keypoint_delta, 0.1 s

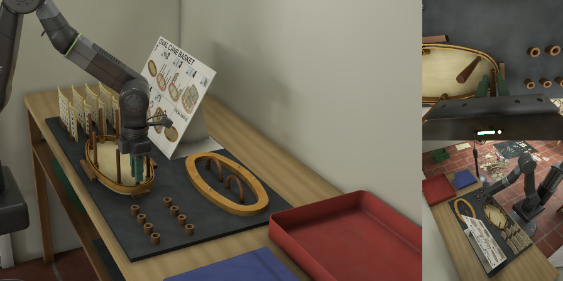R -172 759 1332, 1 100 0, 46 0 -89, 19. Base. Camera 824, 2 44 90, 100 -4 0

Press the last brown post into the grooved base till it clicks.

R501500500498499504502499495 B500500500
